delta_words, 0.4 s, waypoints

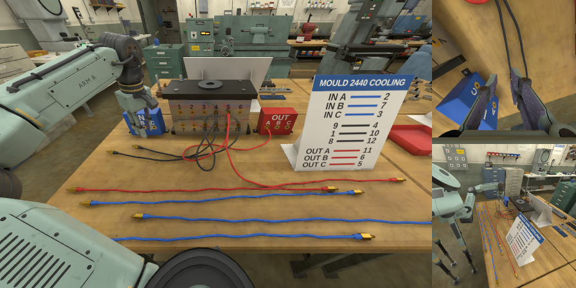R -261 306 434, -11 99 5, -48 -1 -88, 26. Base. Head -14 41. Camera 405, 0 66 75, 100 0 0

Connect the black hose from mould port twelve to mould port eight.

R left 44 down 33 near 3 tipaway 1 ccw 10 tipleft 1 B500500500 E500499
